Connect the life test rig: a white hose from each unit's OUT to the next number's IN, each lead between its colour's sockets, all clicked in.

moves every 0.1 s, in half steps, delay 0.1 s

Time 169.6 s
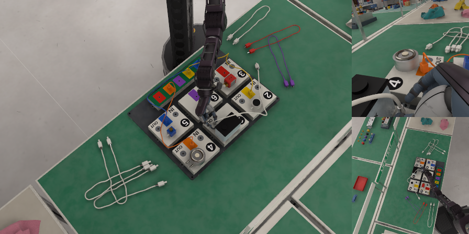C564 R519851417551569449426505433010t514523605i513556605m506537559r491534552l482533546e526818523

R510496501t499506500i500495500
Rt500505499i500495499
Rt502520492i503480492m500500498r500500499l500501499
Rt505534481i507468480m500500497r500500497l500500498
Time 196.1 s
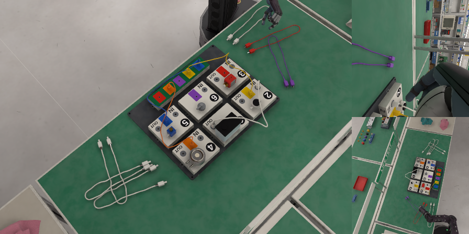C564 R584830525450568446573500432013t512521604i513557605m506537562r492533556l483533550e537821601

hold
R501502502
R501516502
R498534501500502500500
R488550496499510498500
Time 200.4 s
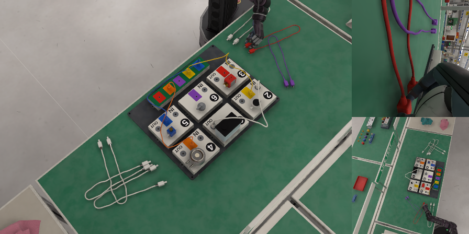C564 R568868528435568465548500412007t512525604i513553605m506537562r492533556l483533550e545833617

Ri501497499
R501500502t501507498i501492497m500500498r500500498l500500498
Rt501512496i502488495m500500497r500500497
hold
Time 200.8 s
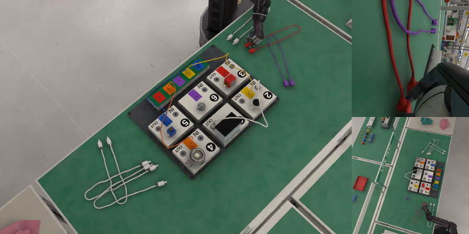C564 R568868528435568465548500412005t512526604i513551605m506537561r492533555l482533549e545833617

Rt501513496i502488496m500500497r500500497l500500498
hold
Rm500500497r500500498l501500498
Rr500500498l501500498
hold
Rm500500498r500500498l500500498
hold
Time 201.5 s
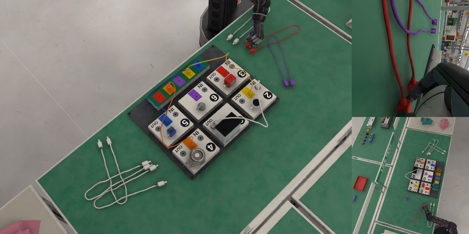C564 R568868528435568465548500412004t512527604i513550605m506537556r492533550l483533545e545833617

hold
R501500502t502513496m500500498r499501499l500501499
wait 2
R501464502
R500426500m500501499r500501499l500501499e479484480
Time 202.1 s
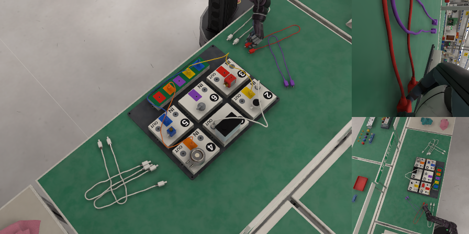C564 R568868528435568465548500412004t512527604i513550605m506537554r492534549l482534544e545833617

R495400489499504498500e478478467
R487388477498510494500
R476386461494516487500
R466396446492522481500
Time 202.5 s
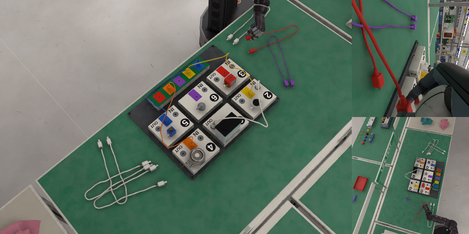C564 R566848525436569467545498411005t513527604i513550605m506538553r492535548l482535543e542829611

R453422433490528475500r500501499
R443454430489532469500
R439478435487534466500
R439490442487534463500
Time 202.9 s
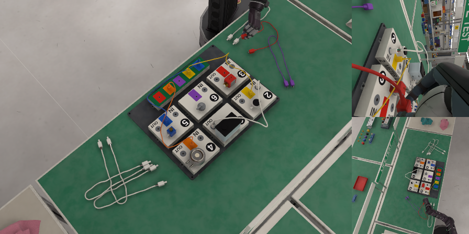C564 R557832512444578474525486404005t513527604i513550605m506538553r492535547l482535543e545825600

R445498450486532461500
R447500456488530460500
R450498461486530458500
R454498468486530458500
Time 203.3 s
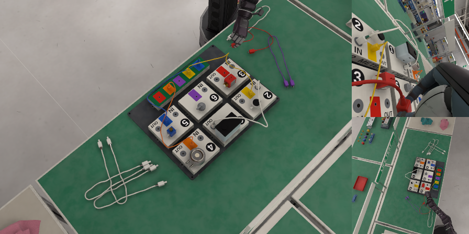C564 R544831499466591478492474404005t513527604i513550605m506538553r492536547l482535543e551822592

R460500474488528457500
R464500476487526456500
R469500480487526456500
R476500482487526456500
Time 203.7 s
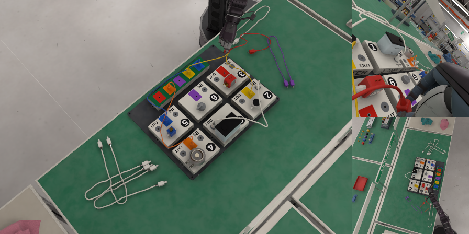C564 R537832493489596476468473409005t513527604i513550605m506538553r492536547l482535543e553820588

R482498483486524454500
R487500485486524454500
R493510486488522453500
R497524485488520453500
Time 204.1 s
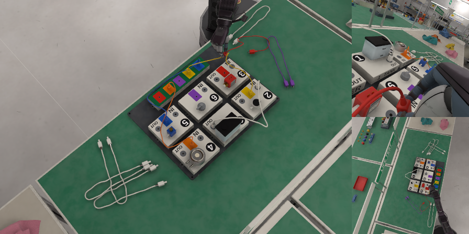C564 R533832489520591465441483421005t513527604i513550605m506538553r492536547l482535543e557817584

R503548483488520453500
R507570486487520456500
R508578490490514468500
R505572497494508484500
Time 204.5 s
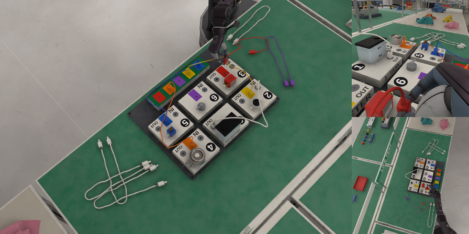C564 R535843484544577453428500431005t513527604i513550605m506538553r492536547l482535543e560817583

R503542501
R502516503
R502500503500500500500
hold
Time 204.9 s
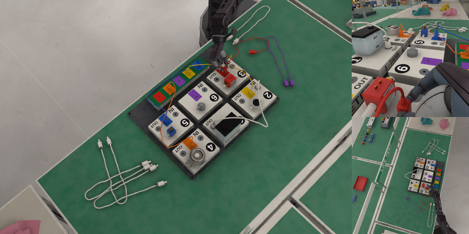C564 R535851484546574451426502433005t513527604i513550605m506538553r492536547l482535543e560817583

hold
R501500502
R499504503
R499510503
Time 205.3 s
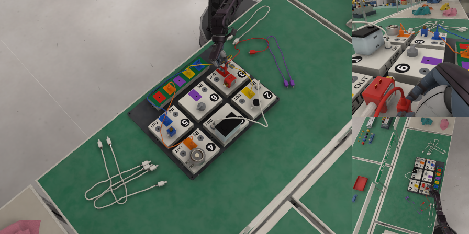C564 R535852484546574451426502433005t513527604i513550605m506538553r492536547l482535543e560817583

R502512503
R502510503
R502508503
R501506502
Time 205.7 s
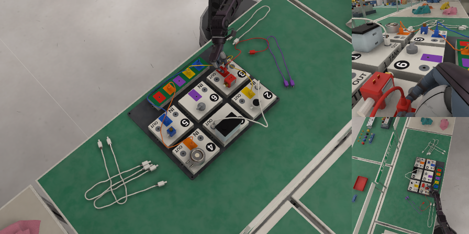C564 R535854484546574451426502433005t513527604i513550605m506538553r492536547l482535543e560817583

R502508503502500499500
hold
hold
hold
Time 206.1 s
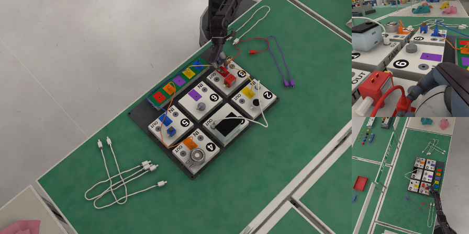C564 R535855484546574451426502433005t514527604i513550605m506538553r492536547l482535543e559817583

Rt501516495i503484494
R506504501t501517494i503483493
R506508501
R506512501
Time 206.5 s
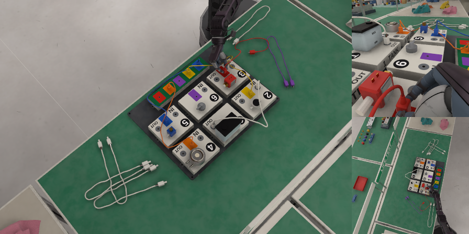C564 R535855484546574451426502433004t514527604i514550605m506538553r492536547l482535543e559817583

R507514503
R507516503
R507520503
R507520503
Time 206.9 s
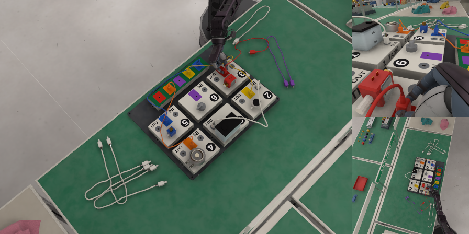C564 R535856484546574451426502433004t515527604i514550605m506538553r492536547l482535543e559817583

R507520503
hold
hold
hold
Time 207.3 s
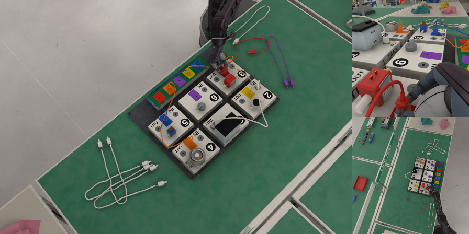C564 R534856484546574451426502433004t517528604i513550605m506538553r492536547l482535543e559816583

R504506502
R501500502t497511496i502488496m500500502r500500501l500499501
R503498501t496503499i500498499m500499506r500499505l500499502
R504496502t496497500i499505500r500497506l501498506
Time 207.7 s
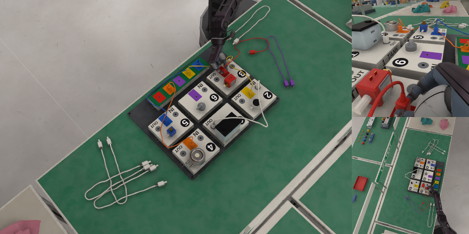C564 R534856484547574452426502433005t516527604i514550605m506538555r492535548l482534544e559817583

R504480499t496496500i499506500m499499507r500499507l500499504
R503464498i499505500
R502468499m500499503l500500501
Ri500500501m500500502r500500501l500500501
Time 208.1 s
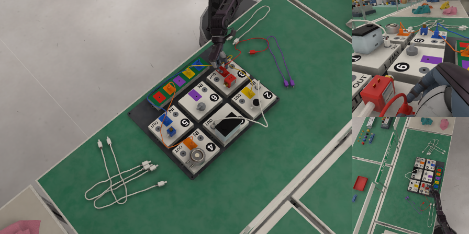C564 R535851484547574452426503433011t512523604i512556605m505537561r492534555l482533548e559817583

Ri500499500m500500501
Rl500500501
R502498503t500504501i500494500l501500502
R504498507i500495500
R506498508t500504500
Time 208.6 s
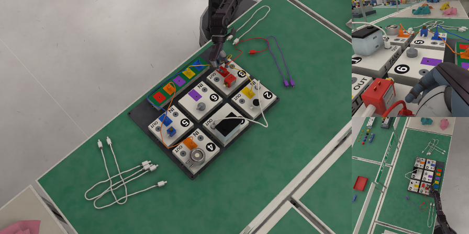C564 R535851484547574452426503433008t512524605i513554606m505537562r492534555l482533550e560817583

R504498507t500506500i500495500
Rt501513496i502488496m500500499r500500499l500500499
Rt500504500i500497500m500500501r499500500l500499500
Rt501512496i502488496m500500499r500500499l500500499
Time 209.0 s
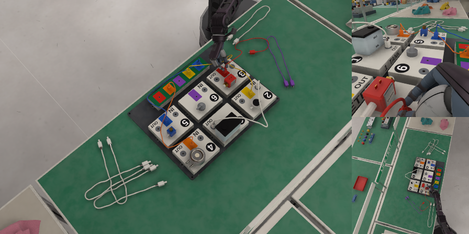C564 R535851485547574452426503433000t512530604i513548605m505537562r492534555l482533550e560818583

Rt502518493i503482492m500500497r500500497l500500498
R504502502t502520492i504480491m500500497l501500498
R504506502t502515494i503484493m500500497l501500498
R504510502t501511496i500487495m500500497r500500498l501500498
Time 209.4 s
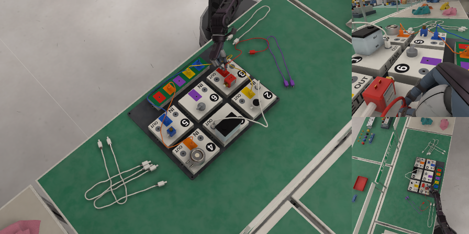C564 R535851484546574451426502433000t512532604i515547605m505537560r492534553l483533548e560818583

R502512503t501509497i501489496r500500498
R504516502t501506498i502492497m500500497r500500498l500500498
R506518501t500504499i501493498r500500498l500500498
R506520501t500503499i501495498r500501499l500501499
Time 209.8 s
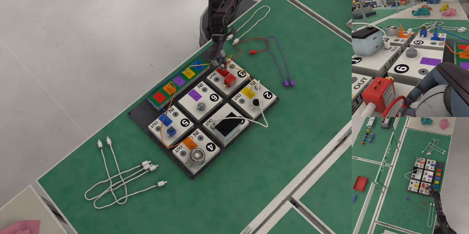C564 R535851485546574451426502433000t513532604i514547605m505537557r492534551l483533546e560817583

Rt499503499i500496499
Rt499503499m500500501r500501501l500501501
Rt498505499i500495499m500500502l500500501
Rt499508498i501492498m500500501r500501500
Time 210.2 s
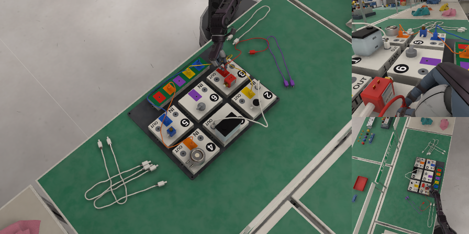C564 R534851484546574450426501433000t515531604i514546605m505537556r492534550l482534545e559817583

Rt499507498i501493498m500500499r500501499l500500499
Rt498505498i500495498
R508518502t498504499i500496499
R511520502i500497499m500500501r500499501l500500501
R511524502t498503499i500498499m500500502r500499502
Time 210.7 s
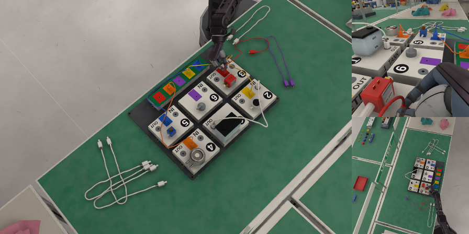C564 R534851484546573450426501433000t515530604i514546606m505537556r492535550l482534545e559817583

R509526503m500500503l500499502
R508528502t498503499r500500502
R508530502t498504499m500500502l501500502
Rt498508498i501493498l501500501
